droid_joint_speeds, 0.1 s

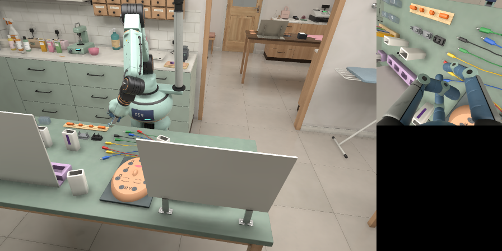R joints -12 24 107 -38 63 -43, 425 -43 154, -11 -56 -82, 15 80 -57, 26, tips 0 28 102, 15 9 147, -15 9 146. Torso joints 284. Base. Camera 1332 417 755, -84 -8 -54, -12 99 4

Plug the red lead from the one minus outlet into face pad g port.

[0.24, 0.43, -0.12, 0.12, -0.56, -0.14, 0.82, 0.000, 0.000, 0.000, 0.000, 0.000, 0.000, 0.000, 0.000, 0.000, 0.000, 0.000, 0.000, 0.00]
